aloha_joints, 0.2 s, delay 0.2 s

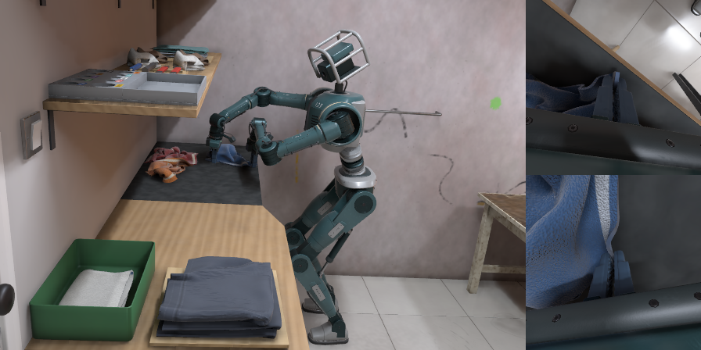R joints 94 15 -115 64 -85 76 -125, 575 -139 815, 5 -18 -98, 12 98 -17, 5. L joints 63 3 -77 94 61 -94 108, 385 -95 816, 6 -14 -99, -40 91 -15, 5. Torso joints 326. Base. Camera 477 2217 1516, -6 -95 -31, -100 4 6
[1.101, 0.053, -1.336, 1.645, 1.057, -1.646, 1.890, 0.04, 1.640, 0.264, -2.002, 1.123, -1.486, 1.334, -2.177, 0.05, 0.326, 0.000, 0.000, 0.000]

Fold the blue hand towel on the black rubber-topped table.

[1.123, 0.043, -1.321, 1.632, 1.100, -1.668, 1.828, 0.06, 1.659, 0.291, -1.990, 1.161, -1.482, 1.328, -2.155, 0.06, 0.326, 0.000, 0.000, 0.000]
